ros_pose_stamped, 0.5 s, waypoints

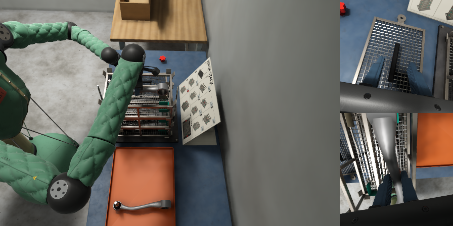R 735 -47 376, -1 0 -100, 10 -99 0, 19. L 722 279 120, 67 1 -75, 2 -100 1, 45. Base. Camera 784 -694 1221, 9 53 -85, 100 -8 5
right_pose: {position: {x: 0.7351, y: -0.0466, z: 0.3761}, orientation: {x: -0.999, y: -0.052, z: 0.003, w: 0.000}}
right_gripper: {position: 0.0187}
left_pose: {position: {x: 0.7216, y: 0.2791, z: 0.1196}, orientation: {x: -0.934, y: -0.012, z: -0.357, w: 0.001}}
left_gripper: {position: 0.0446}
base: {forward: 0.0000, left: 0.0000, turn_left: 0.000}

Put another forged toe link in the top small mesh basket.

right_pose: {position: {x: 0.7365, y: -0.0475, z: 0.2966}, orientation: {x: -0.999, y: -0.052, z: 0.004, w: 0.001}}
right_gripper: {position: 0.0000}
left_pose: {position: {x: 0.7218, y: 0.2789, z: 0.1193}, orientation: {x: -0.934, y: -0.011, z: -0.357, w: 0.002}}
